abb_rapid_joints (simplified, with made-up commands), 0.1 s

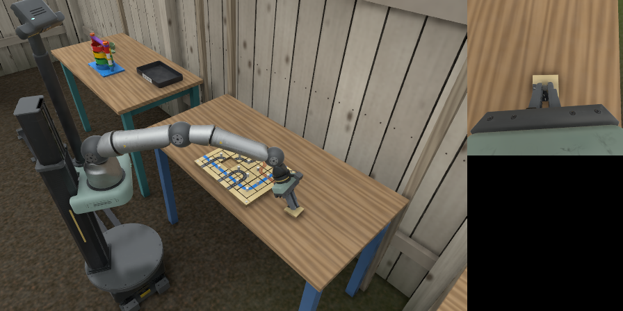R joints 21 69 -14 37 -3 50 -146, 763 -394 821, 29 -40 -87, -82 -57 -1, 10. Torso joints 413. Base. Camera 295 -1167 1809, 21 74 -64, 96 -28 0
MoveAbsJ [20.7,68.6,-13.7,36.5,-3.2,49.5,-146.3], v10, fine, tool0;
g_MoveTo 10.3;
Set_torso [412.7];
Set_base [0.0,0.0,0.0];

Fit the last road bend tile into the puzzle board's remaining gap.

MoveAbsJ [19.7,64.6,-13.7,40.3,-3.6,49.9,-146.1], v200, fine, tool0;
g_MoveTo 0.4;
Set_base [-0.1,0.2,0.0];
